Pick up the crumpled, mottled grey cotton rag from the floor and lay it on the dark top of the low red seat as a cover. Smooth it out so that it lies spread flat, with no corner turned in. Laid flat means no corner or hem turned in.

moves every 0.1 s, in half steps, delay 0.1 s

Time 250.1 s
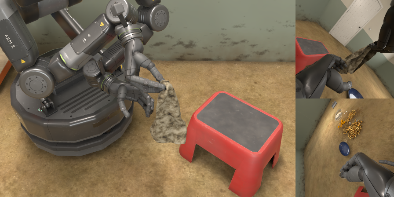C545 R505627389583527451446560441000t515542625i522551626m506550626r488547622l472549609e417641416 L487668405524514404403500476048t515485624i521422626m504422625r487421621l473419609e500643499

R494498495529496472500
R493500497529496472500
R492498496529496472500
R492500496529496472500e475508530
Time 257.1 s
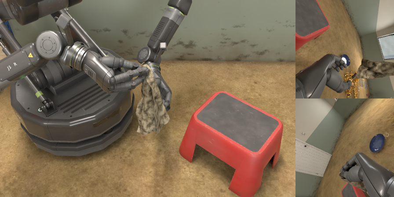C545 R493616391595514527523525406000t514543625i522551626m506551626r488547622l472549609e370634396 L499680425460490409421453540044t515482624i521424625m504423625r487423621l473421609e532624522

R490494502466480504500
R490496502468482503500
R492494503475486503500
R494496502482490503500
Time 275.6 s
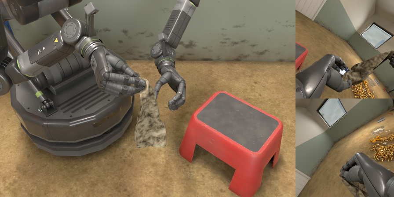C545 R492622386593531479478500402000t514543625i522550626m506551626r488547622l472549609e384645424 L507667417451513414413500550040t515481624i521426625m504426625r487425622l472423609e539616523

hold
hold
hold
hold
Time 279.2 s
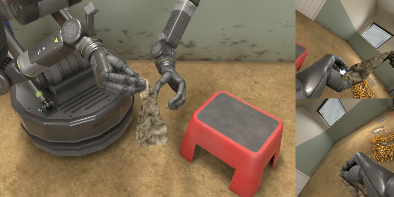C545 R492622386593531479478500402000t514543625i522550626m506551626r488547622l472549609e384645424 L507667417451513414413500550040t515481624i521426625m504426625r487425622l472423609e539616523

hold
hold
hold
hold
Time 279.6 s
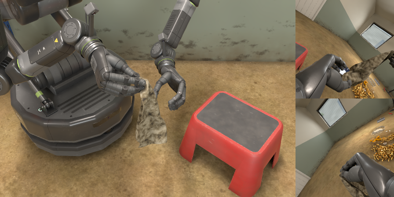C545 R492622386593531479478500402000t514543625i522550626m506551626r488547622l472549609e384645424 L507667417451513414413500550040t515481624i521426625m504426625r487425622l472423609e539616523

hold
hold
hold
hold
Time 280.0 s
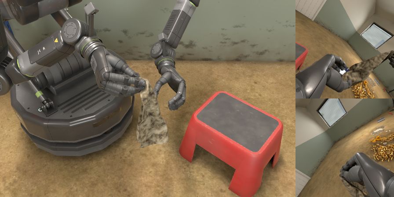C545 R492622386593531479478500402000t514543625i522550626m506551626r488547622l472549609e384645424 L507667417451513414413500550040t515481624i521426625m504426625r487425622l472423609e539616523

hold
hold
hold
hold
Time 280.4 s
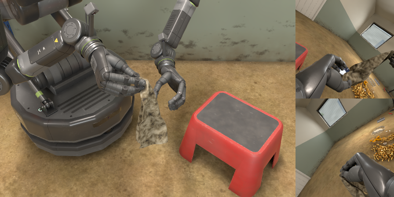C545 R492622386593531479478500402000t514543625i522550626m506551626r488547622l472549609e384645424 L507667417451513414413500550040t515481624i521426625m504426625r487425622l472423609e539616523

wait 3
R502500499499508498500e511502502 L488498501500494500500
R503500498499514498500e522502504 L474498501500486500500
R507500495498522497500e536504502 L455500502500476500500
R509500492498528497500e546504500 L448500502500468500500
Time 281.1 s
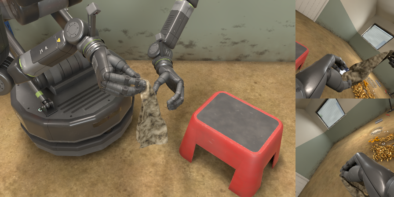C545 R492622386592530475473500404000t514543625i522550626m506551626r488547622l472549609e386646424 L506668417454513412411500546040t515481624i521426625m504426625r487425622l472423609e537618523

R510502490498532497500e555502498 L441502499500464500500
R510502490498534497500e556500510 L444500493500464500500
R510502493498534497500e556500522 L449502482502464499500e430558466
R510502493498534497500e557500526 L452504473502464499500e425556455
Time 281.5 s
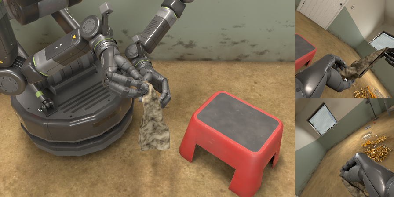C545 R494623383585528456454499411000t514543625i522550626m506550626r488547622l472549609e395646425 L496668416476513404403500525040t515481624i521426625m504426625r487425622l472423609e526629521

R511502492498532497500e557496512 L459504458503466501500
R513502491497532495500e559492493 L462504449503466501500
R511502492497532495500e560488481 L464504442503466501500
R510504490498532497500e560486478 L464506442504466499500
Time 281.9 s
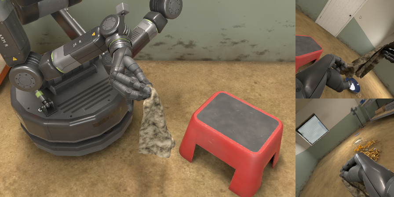C545 R496623381574525437435499424000t514543625i522550626m506550626r488547622l472549609e407645427 L489669409499515401400500501040t515481624i521426625m504426625r487425622l472423609e510639510

R510502490498532497500e563484478 L471502452503472501500
R510502490498530497500e558482479 L479502466502480499500
R510500493499526498500e551482482 L489500484502488499500
R508498494499518498500e537484487 L495498493
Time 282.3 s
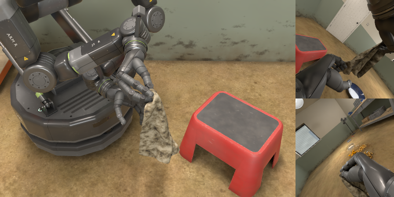C545 R498624379559522422420499440000t514543625i522550626m506550626r488547622l472549609e419642423 L484671399519517403402500481040t515481624i521426625m504426625r487425622l472423609e495644498

R503498498500510500500e520492494
hold
R498498501
hold
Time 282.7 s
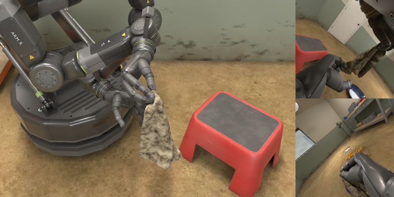C545 R499624378552521417415500447000t514543625i522550626m506550626r488547622l472549609e424640421 L483671398521518404402500479040t515481624i521426625m504426625r487425622l472423609e493644497

hold
hold
hold
hold
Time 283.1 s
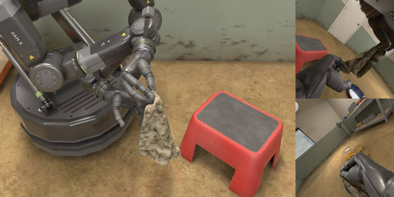C545 R499624378552521417415500447000t514543625i522550626m506550626r488547622l472549609e424640421 L483671398521518404402500479040t515481624i521426625m504426625r487425622l472423609e493644497

hold
R498498501499500498500
hold
hold
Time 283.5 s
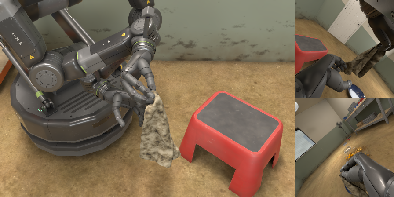C545 R499624378552521417415500447000t514543625i522550626m506550626r488547622l472549609e423640421 L483671398521517404402500479040t515481624i521426625m504426625r487425622l472423609e493644497

R500498500
hold
hold
hold
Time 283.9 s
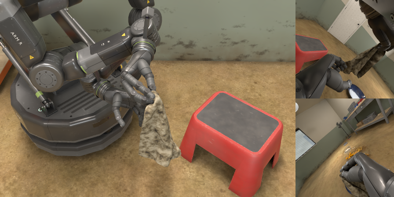C545 R499625378552521417415500447000t514543625i522550626m506550626r488547622l472549609e423640421 L483671398521517404402500479040t515481624i521426625m504426625r487425622l472423609e493644497

hold
hold
hold
hold
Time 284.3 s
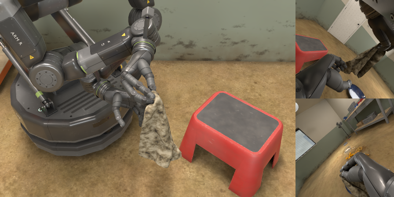C545 R499625378552521417415500447000t514543625i522550626m506550626r488547622l472549609e423640421 L483671398521518404402500479040t515481624i521426625m504426625r487425622l472423609e493644497

hold
hold
hold
hold
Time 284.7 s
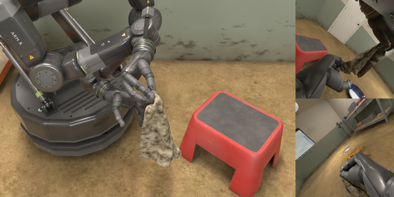C545 R499624378552521417415500447000t514543625i522550626m506550626r488547622l472549609e423640421 L483671398521518404402500479040t515481624i521426625m504426625r487425622l472423609e493644497

hold
hold
L509492489507498503500
L520484476516496506500
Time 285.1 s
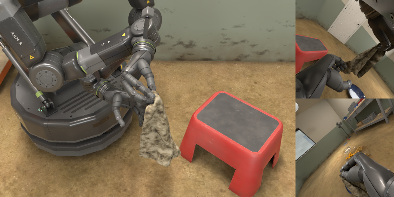C545 R499625378552521417415500447000t514543625i522550626m506550626r488547622l472549609e423640421 L483671398521517404402500479040t515481624i521426625m504426625r487425622l472423609e493644497

L528476463526494506500
L523480470523494506500
L512488482
hold
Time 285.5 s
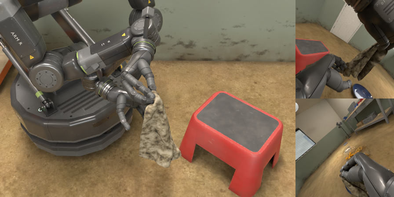C545 R499624378552521417415500447000t514543625i522550626m506550626r488547622l472549609e423640421 L488668392523531408403500476040t515481624i521426625m504426625r487425622l472423609e494644494

hold
hold
hold
L507494485499500498500
L516492470496498498500
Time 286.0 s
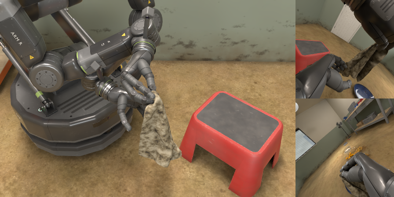C545 R499625378552521417415500447000t514543625i522550626m506550626r488547622l472549609e423640421 L488668392523533408403499475040t515481624i521426625m504426625r487425622l472423609e494644493

L518492463493498497500e504492468
L516494470
L509494474
L505496475
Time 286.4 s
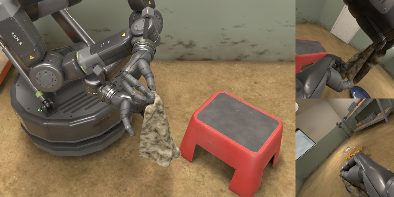C545 R499625378552521417415500447000t514543625i522550626m506550626r488547622l472549609e423640421 L492667386525529408403500474040t515481624i521426625m504426625r487425622l472423609e494642488

L502498474500502500500
L502498474
L500500476500504500500
L498498477500506500500
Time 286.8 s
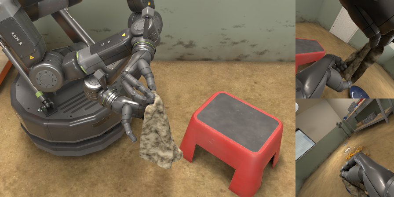C545 R499625378552521417415500447000t514543625i522550626m506550626r488547622l472549609e423640421 L492667381524529407403500475040t515481624i521426625m504426625r487425622l472423609e493642484

L500498486
hold
hold
hold
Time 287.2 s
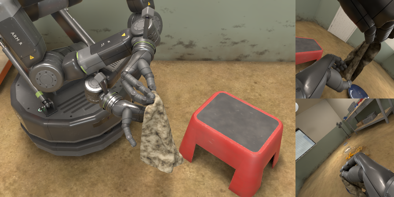C545 R499625378552521417415500447000t514543625i522550626m506550626r488547622l472549609e423640421 L492667377522529407403500477040t515481624i521426625m504426625r487425622l472423609e493641482

hold
hold
hold
hold
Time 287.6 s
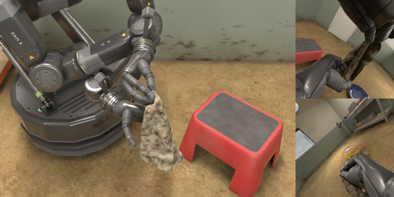C545 R499625378552521417415500447000t514543625i522550626m506550626r488547622l472549609e423640421 L492667377522529407403500477040t515481624i521426625m504426625r487425622l472423609e493641482

hold
hold
hold
L500504500502502499500
L499510498503502501500
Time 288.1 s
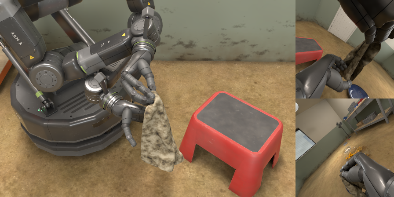C545 R499625378552521417415500447000t514543625i522550626m506550626r488547622l472549609e423640421 L492667377522530407403500477040t515481624i521426625m504426625r487425622l472423609e493641482

L501514497504504499500
L499512498503506501500
L496510498503514501500
L492504498503520501500e531496510
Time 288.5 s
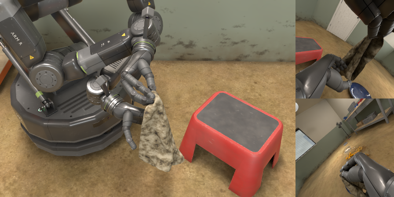C545 R499625378552521417415500447000t514543625i522550626m506550626r488547622l472549609e423640421 L492670377518532407402500481040t515481624i521426625m504426625r487425622l472423609e494641483

L494500499502516499500
L497498499500508500500
hold
hold
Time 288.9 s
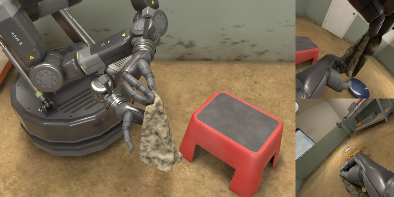C545 R499625378552521417415500447000t514543625i522550626m506550626r488547622l472549609e423641421 L491671376510533406401500490040t515481624i521426625m504426625r487425622l472423609e498641484

hold
hold
hold
hold
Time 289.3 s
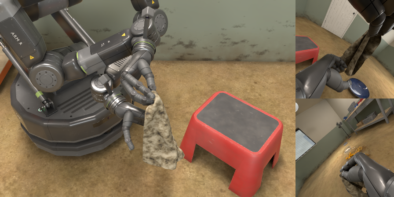C545 R499624378552521417415500447000t514543625i522550626m506550626r488547622l472549609e423640421 L491671376510533406401500490040t515481624i521426625m504426625r487425622l472423609e498641484

hold
hold
hold
hold
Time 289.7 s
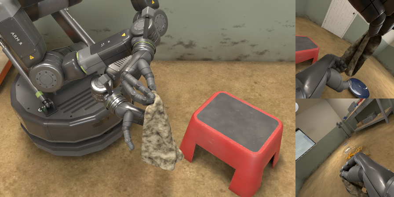C545 R499625378552521417415500447000t514543625i522550626m506550626r488547622l472549609e423640421 L491671376510533406401500490040t515481624i521426625m504426625r487425622l472423609e498641484

hold
hold
hold
hold
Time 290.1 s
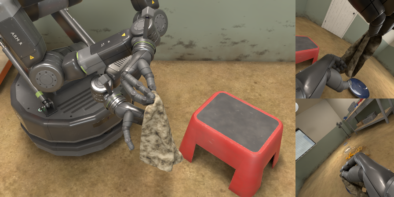C545 R499625378552521417415500447000t514543625i522550626m506550626r488547622l472549609e423640421 L491671376510533406401500490040t515481624i521426625m504426625r487425622l472423609e498641484

hold
hold
hold
hold
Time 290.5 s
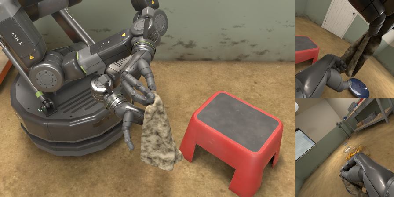C545 R499625378552521417415500447000t514543625i522550626m506550626r488547622l472549609e423640421 L491671376510533406401500490040t515481624i521426625m504426625r487425622l472423609e498641484

hold
hold
hold
hold
L501490497489494498500
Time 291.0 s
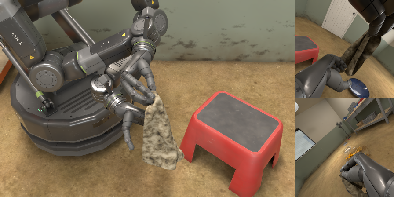C545 R499625378552521417415500447000t514543625i522550626m506550626r488547622l472549609e423640421 L491671376510533406401500490040t515481624i521426625m504426625r487425622l472423609e498641484

L505482494481488496500
L504482492475486495500
L503488493476490497500
L498502497484498499500
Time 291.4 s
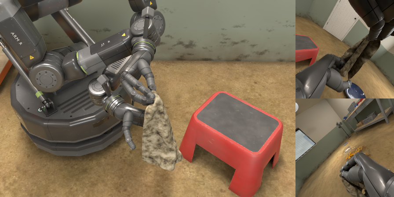C545 R499625378552521417415500447000t514543625i522550626m506550626r488547622l472549609e423640421 L492668375516522404401501484040t515481624i521426625m504426625r487425622l472423609e495641482

L494514499494504499500
L496514501500506500500
hold
hold
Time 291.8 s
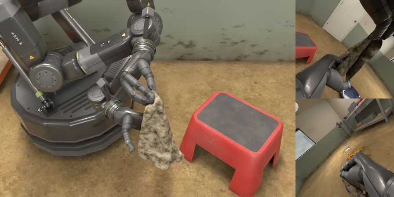C545 R499625378552521417415500447000t514543625i522550626m506550626r488547622l472549609e423641421 L491670375516516403401500484040t515481624i521426625m504426625r487425622l472423609e493641481

hold
hold
hold
hold
